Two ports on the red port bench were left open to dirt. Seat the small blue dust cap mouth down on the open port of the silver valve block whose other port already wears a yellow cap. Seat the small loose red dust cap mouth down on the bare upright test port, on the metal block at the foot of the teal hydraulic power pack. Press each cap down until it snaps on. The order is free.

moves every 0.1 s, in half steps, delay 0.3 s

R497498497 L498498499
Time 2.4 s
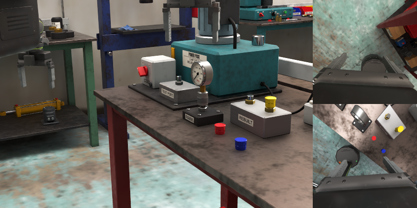C516 R523535527500600500595500469110e522429473 L389588639500600500595500469110e360544573

hold
R500498492500502500500
R502498485500506500500
R503498480500508500500
R505500476498510501500
R509504473498514501500
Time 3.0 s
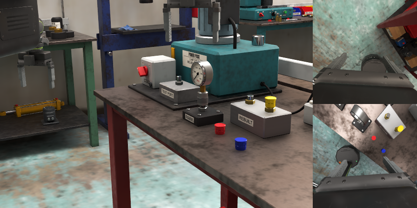C516 R523535526500600500594500467110e524430471 L389588640500600500595500469110e360544573

R511506472500516500500
R511510472499518498500
R511514472501520498500
R512516476501522496500
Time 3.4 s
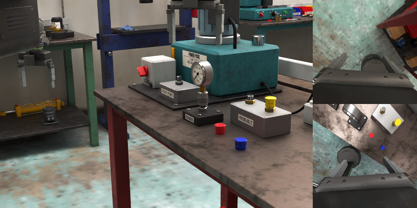C516 R525536522499600499591500459110e528436464 L389588640500600500595500469110e360544573

R513520482503524495500e524584466
R511522488504526493500e524598466
R507522496506526492500
R504522501506526492500
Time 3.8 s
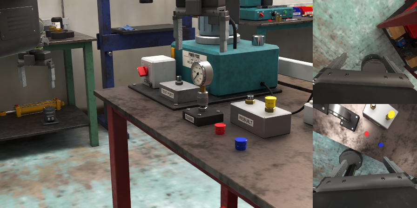C516 R529541517501600500582499443110e538459449 L389588639500600500595500469110e360544573

R502520506506526492500
R501518510508524493500
R499514513508522493500
R496510514507520494500
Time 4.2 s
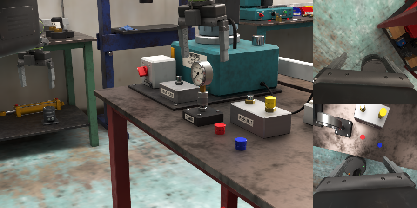C516 R531546519508600504569498428110e541482445 L389588640500600500595500469110e360544573

R495508512505516496500
R496506507505512496500
R497502503503508497500
hold
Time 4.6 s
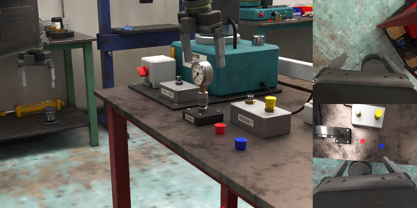C516 R531549522512599508557499418110e541498447 L389588640500600500595500469110e360544573

R497496497500500500500
hold
R499498496
R499500496500500500460
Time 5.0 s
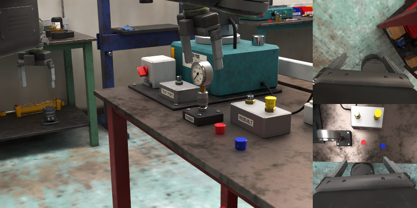C516 R530550523513599509554500416110e541501447 L389588640500600500595500469110e360544573

R507514488501502498460
R517534479505506494460
R529556464507512490500 L497498497
R539570455508514485460
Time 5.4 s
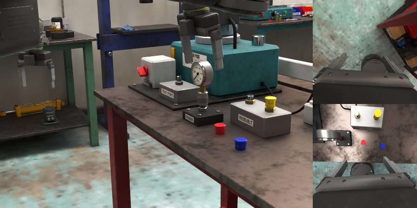C516 R531551522514599509554500416110e540500446 L389588640500600500595500469110e360544573

R544578450508514485465
R544582450510516483500
R542580452508516483500
R539574455506514484500
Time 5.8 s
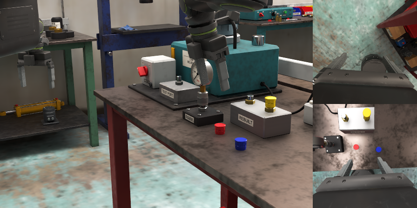C516 R540566514524596512546500411070e537499436 L389588639500600500595500469110e360544573

R531556464504510486500
R518536476504508491500
R507516488
R501504496
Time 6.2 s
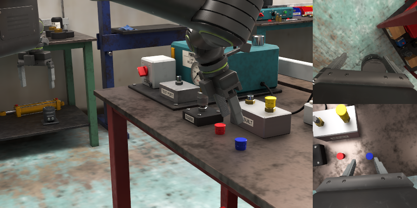C516 R548582505535593514537500407055e531510428 L389588639500600500595500469110e360544573

hold
R498498499
hold
hold
R497496497
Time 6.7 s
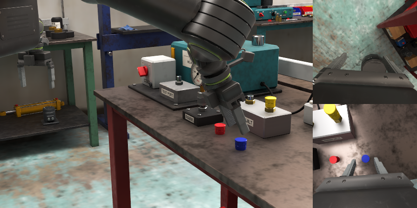C516 R550585503538591514534500406055e527515425 L389588640500600500595500469110e360544573

R495494497
hold
hold
hold
R502512499
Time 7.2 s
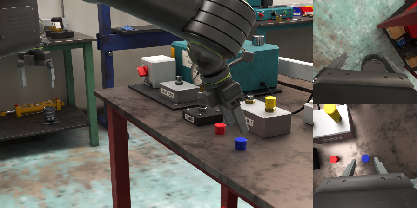C516 R549585503538591514534500406055e527514425 L389588639500600500595500469110e360544573

R507528502
R509536502
R509538502
R507534502
R507524502
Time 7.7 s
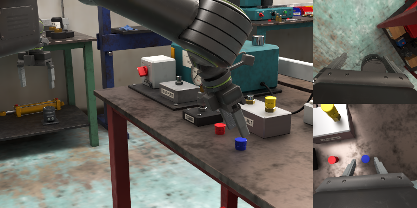C516 R551589503538592514534500406055e524522425 L389588639500600500595500469110e360544573

R502512501
R499502498
hold
hold
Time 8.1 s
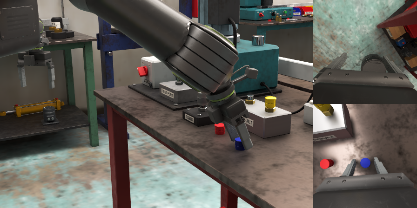C516 R553596504538592514534500406055e520529426 L389588639500600500595500469110e360544573

R498498499502500499460
R498498499502500499460
R498498499500500500460
hold
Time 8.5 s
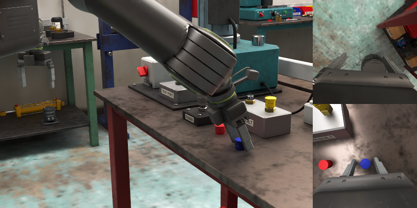C516 R553596504538591514534500406055e520529426 L389588639500600500595500469110e360544573

R498498499500500500460
R498498499500500500466
hold
hold
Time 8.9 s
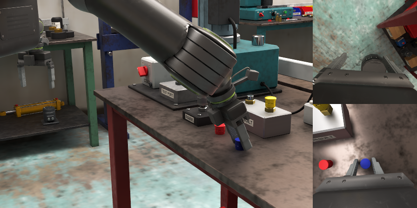C516 R553596504538591514534500406027e520529426 L389588639500600500595500469110e360544573

R498494499
R498476501
R500456506499494498500
R504436520500484500500
R508420535502474499500
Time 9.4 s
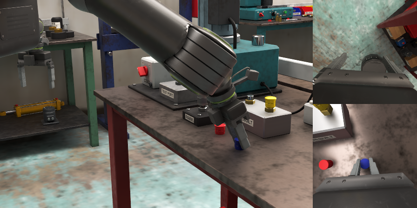C516 R553596504538591514534500406024e521527426 L389588639500600500595500469110e360544573

R510414549502466499500
R511418559500464500500
R514422569500464500500
R517426574500462500500
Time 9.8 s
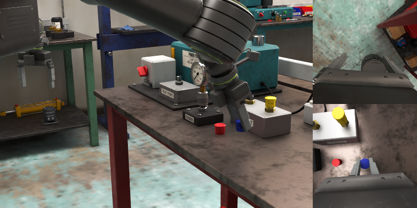C516 R554581510536591520548500412024e532508430 L389588639500600500595500469110e360544573

R521436581502462499500
R525448586502464499500
R526470590502464499500
R524494591501464498500
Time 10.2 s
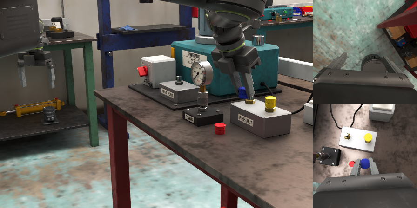C516 R558565526529591529571500429024e538502439 L389588640500600500595500469110e360544573

R519522582499466498500
R516540568499472498500
R507542540499482498500
R499536513
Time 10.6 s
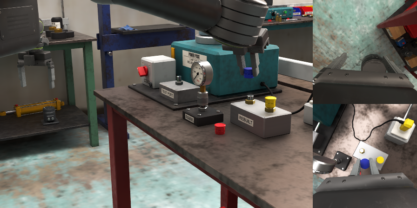C516 R565561546519591536587501451024e536522457 L389588639500600500595500469110e360544573

R498520499
hold
R499498496500500500500
hold
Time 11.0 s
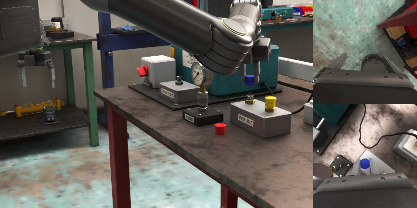C516 R566569554515591538592501461024e533530465 L389588640500600500595500469110e360544573

hold
R499510498
R501522496
R499524496
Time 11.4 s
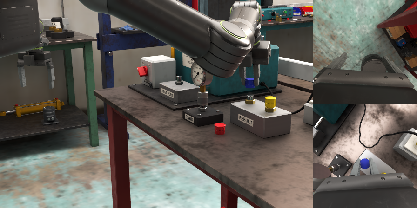C516 R566570554515591538592501461024e533530465 L389588639500600500595500469110e360544573

R497520497499500498500
R498516499
R498512499
hold
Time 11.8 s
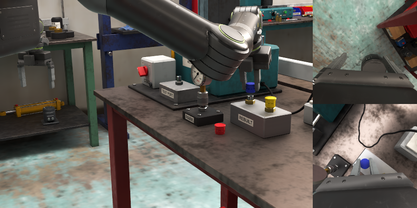C516 R567574554515591538592501461024e532532465 L389588639500600500595500469110e360544573

R497500497
hold
hold
R498504499
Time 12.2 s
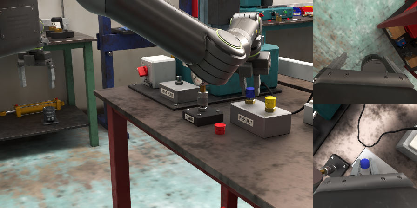C516 R567577554516591537592500461024e531534465 L389588640500600500595500469110e360544573

R498512499
R498516499
R497520497
R499526498
R499530498
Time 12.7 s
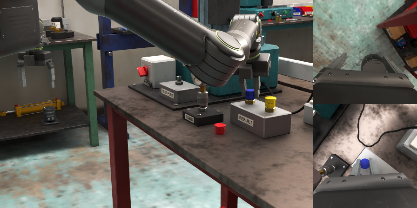C516 R567578554516591538592500461024e530535465 L389588639500600500595500469110e360544573

hold
hold
hold
hold
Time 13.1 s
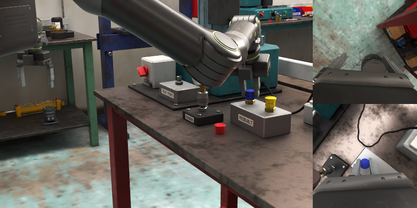C516 R567578554517591538592499462024e530535466 L389588639500600500595500469110e360544573

R499522496
R499512496
R498506499
R498500499
R498498499
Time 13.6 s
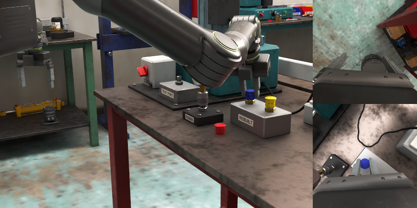C516 R567578554517591538592499462024e530535466 L389588639500600500595500469110e360544573

R498496499
R498494499
hold
hold
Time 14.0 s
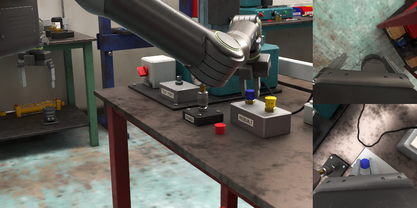C516 R567578554516591538592500461024e530535465 L389588640500600500595500469110e360544573

R498498499500500500531
R498500499
R498502499
hold
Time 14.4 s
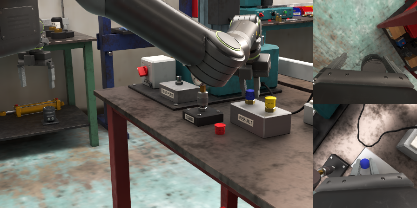C516 R567578554516591538592500461025e530535465 L389588639500600500595500469110e360544573

hold
hold
hold
hold
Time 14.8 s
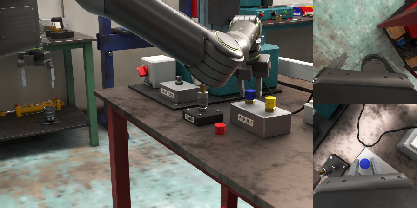C516 R567579554516591537592500461050e530535465 L389588640500600500595500469110e360544573

hold
hold
R496480493
R489462484502504499500
R478454467502512499500
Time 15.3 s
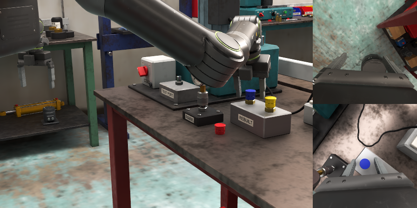C516 R567579554516591537592500461055e530535465 L389588639500600500595500469110e360544573

R464456454502520499500
R447474447502528499500
R438498443500534500500
R434526446498534501500
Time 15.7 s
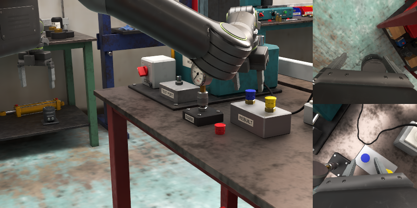C516 R563570548519591537589500454055e533528456 L389588639500600500595500469110e360544573

R438548451499534502500
R445558460499534502500
R454556470498530501500
R465544481500522500500
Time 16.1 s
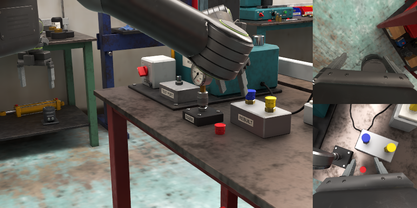C516 R549575536528591531574500432055e529531446 L389588639500600500595500469110e360544573

R478528490500514500500
R488512495
R495502497500502500500
hold
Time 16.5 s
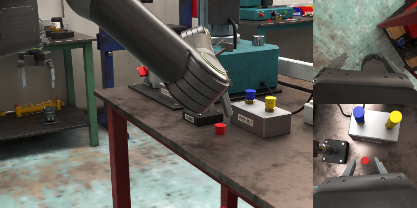C516 R542585532532591525561500421055e520542445 L389588640500600500595500469110e360544573

hold
R501512502
R504528505
R506534505
